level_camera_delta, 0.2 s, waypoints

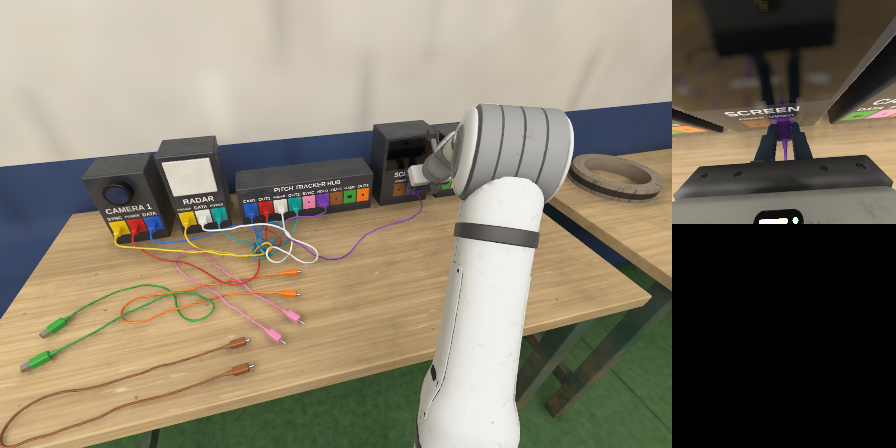R 222 470 770, -15 78 61, 97 0 24, 20. Base. Head -12 38. Camera 530, 0 61 79, 100 0 0

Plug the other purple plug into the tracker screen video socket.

R500500498499500500515 B500500500 E500500
